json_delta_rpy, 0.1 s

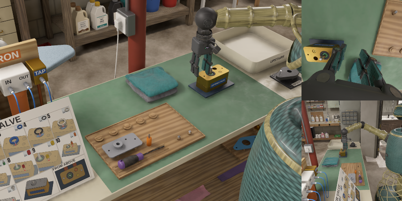R 684 -242 170, 0 -1 -100, 26 96 -1, 40. Base. Camera -243 816 1043, 61 -52 -60, -63 -77 3

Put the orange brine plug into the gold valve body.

{"arm": {"position": {"x": -6.4, "y": 27.5, "z": 0.0}, "rotation": {"roll": -0.3, "pitch": 0.0, "yaw": 1.1}}}
